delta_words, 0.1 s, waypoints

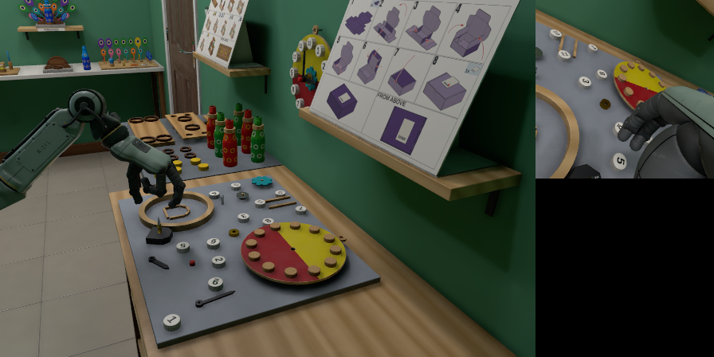R -263 476 917, 0 100 0, 100 0 -9, 68, tips 20 13 149, 31 100 150, 8 99 150, -13 48 80. Base. Camera 610, 1 42 91, 100 -2 0

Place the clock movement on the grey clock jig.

R down 40 ccw 1 open 1t500500500i500500500m500500500r500500500
